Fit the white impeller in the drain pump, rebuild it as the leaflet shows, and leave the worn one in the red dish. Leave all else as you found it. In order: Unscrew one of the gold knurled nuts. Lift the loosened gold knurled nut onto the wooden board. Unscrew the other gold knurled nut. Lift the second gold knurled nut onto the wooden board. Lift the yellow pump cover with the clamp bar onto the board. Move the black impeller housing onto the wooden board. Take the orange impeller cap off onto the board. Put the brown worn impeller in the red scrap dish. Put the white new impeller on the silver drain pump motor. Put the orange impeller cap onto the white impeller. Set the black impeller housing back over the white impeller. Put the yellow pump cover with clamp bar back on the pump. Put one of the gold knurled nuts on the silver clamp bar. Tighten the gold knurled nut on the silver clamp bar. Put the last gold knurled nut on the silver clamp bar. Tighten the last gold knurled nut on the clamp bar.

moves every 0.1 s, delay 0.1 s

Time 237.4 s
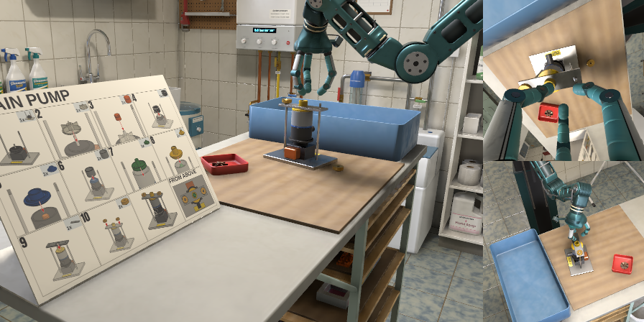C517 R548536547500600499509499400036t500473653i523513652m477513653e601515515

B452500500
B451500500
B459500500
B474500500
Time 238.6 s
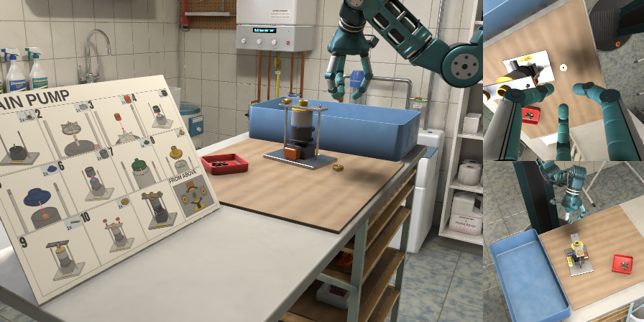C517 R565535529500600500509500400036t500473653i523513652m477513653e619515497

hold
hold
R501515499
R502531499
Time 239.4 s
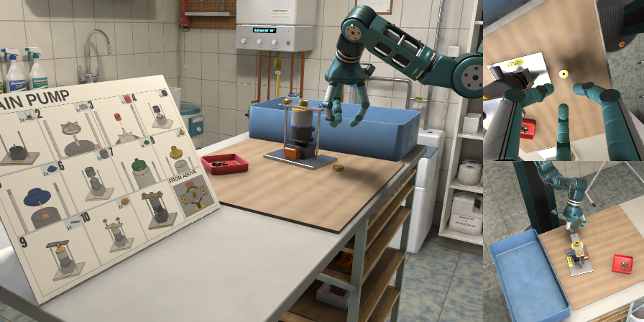C517 R565556530501600500509500400036t500473653i523513652m477513653e625520496

R501544499
R501531499
R500516500
R500506500
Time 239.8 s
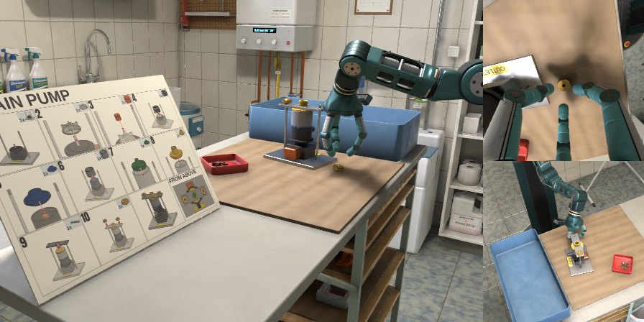C517 R565573529500600500509500400036t500473653i523513652m477513653e629524494

hold
hold
hold
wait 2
R501510500
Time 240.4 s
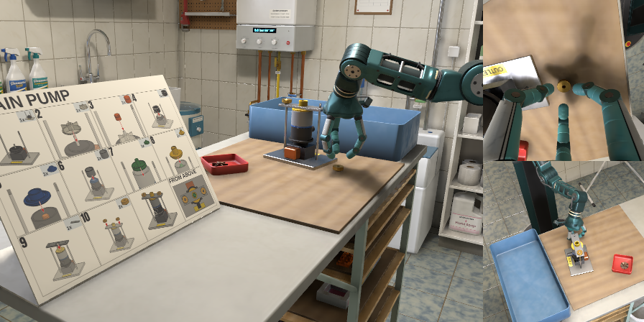C517 R565573529500600500509500400036t500473653i523513652m477513653e630524494

R501521500
R501524500
R500518500
R500510500
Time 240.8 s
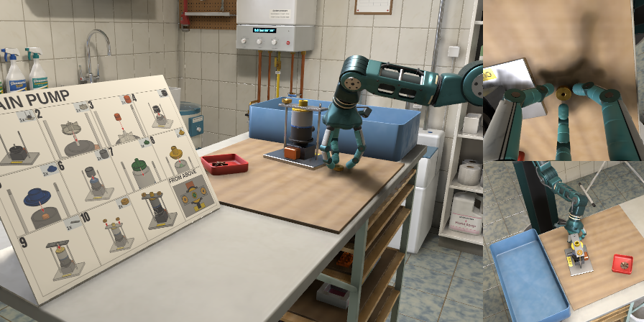C517 R565581529500600500509500400036t500473653i523513652m477513653e630524494

hold
hold
Rt500503500i498499500m503498500
Rt500505500i496498500m505497500
Rt500505500i496498500
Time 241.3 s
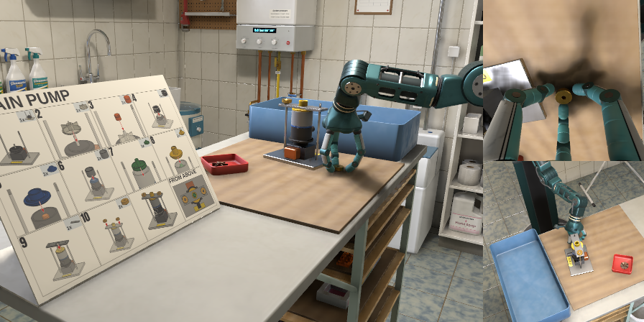C517 R565582529500600500509500400034t500475653i522513652m479512653e630524494

Rt500505500i496498500m505497500
Rt500505500i496498500m505497500
Rt500501500i496497500m501499500
R500501500t500503498i496498498m505497497
Rt500508496i491495495m510494494
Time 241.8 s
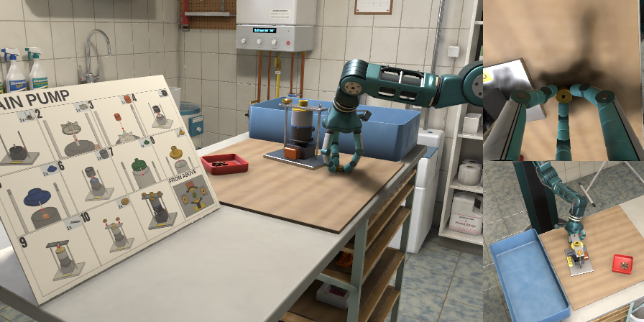C517 R565582529500600500509500400025t500479653i518511653m482510654e630524494

Rt500512495i487492493m515491492
Ri487492493
Rt500511495
hold
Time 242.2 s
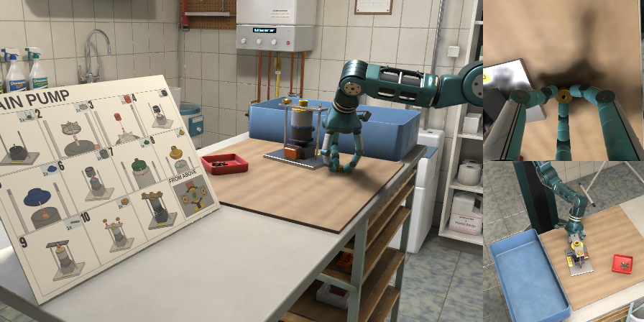C517 R565582529500600500509500400023t500481652i518510652m483510652e630524494

hold
R500487500
R500473500
R500459500
R500450500
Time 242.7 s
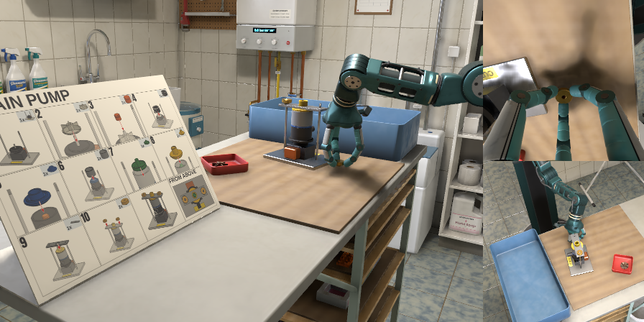C517 R565577529500600500509500400022t500481652i518510652m483510652e630524494

R500445500
R499445501500499500500
R497447504500494499500
R494451507500489499500
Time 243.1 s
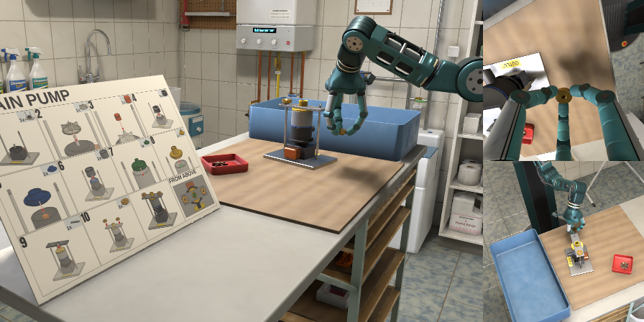C517 R565555529499600500509500400022t500481652i518510652m483510652e626522495

R492459510500485499500
R492469512500483500500
R492478513500482500500
R491484512500482500500
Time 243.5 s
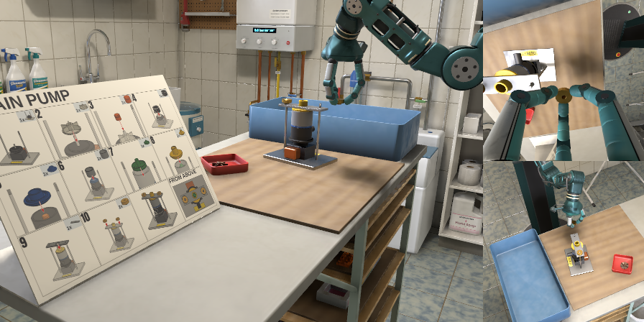C517 R562538533500600500529500404022t500481652i518510652m483510652e620516499

R491489512499481500500
R491492512499481500500
R491495512500482501500
R491497512500482501500
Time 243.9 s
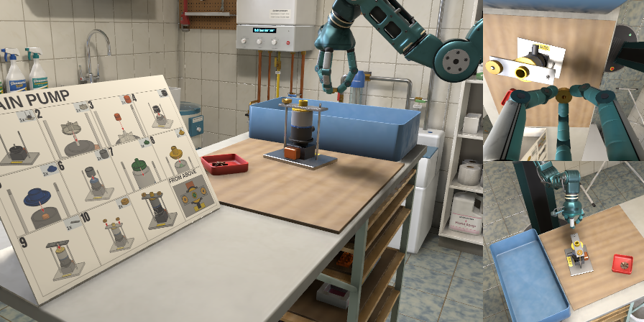C517 R559533538501600500554499416022t500481652i518510652m483510652e618513504

R492501512500482500500
R492504512500482500500
R493508509500486501500
R495511506500491501500
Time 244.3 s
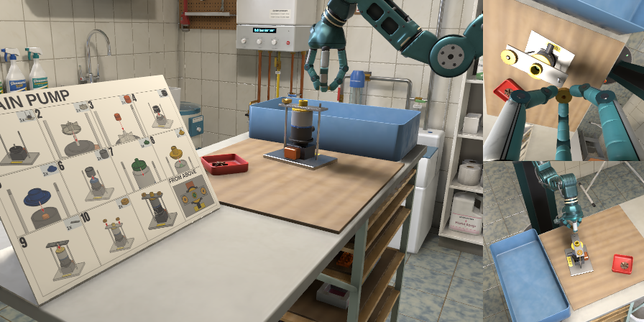C517 R555533543501600500574499433022t500481652i518510652m483510652e618511508

R498509502
hold
hold
hold
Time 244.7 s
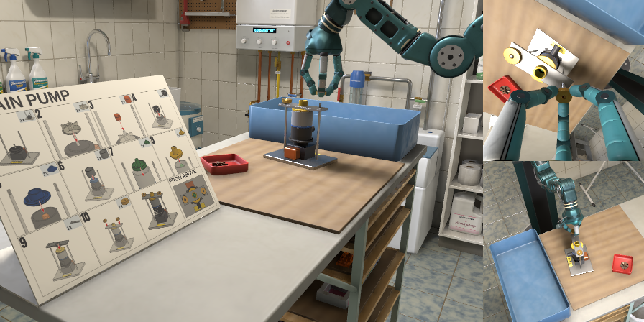C517 R553536545500600500579500439022t500481652i518510652m483510652e619511509

hold
hold
R500500500500499500500
hold
R500500500500500500500
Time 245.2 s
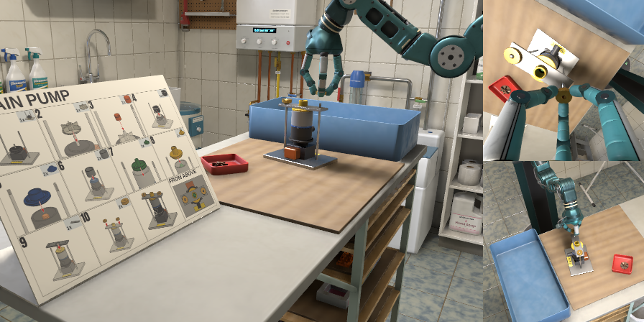C517 R553536545500600500579500439022t500481652i518510652m483510652e619511509

hold
hold
R500502500
R500504500i486492493m513493494
R500505499
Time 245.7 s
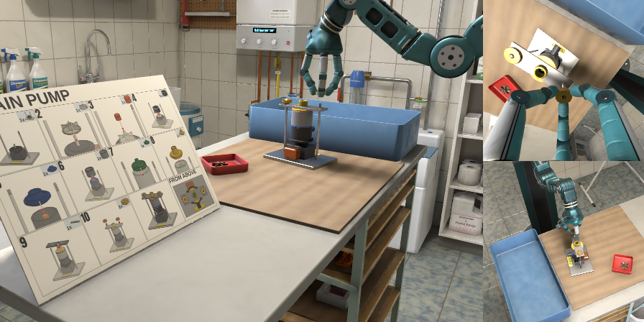C517 R553537545500600500579500439022t500481652i518510652m483510652e619511509

R500505500
R500505500
R500505500
R500505500
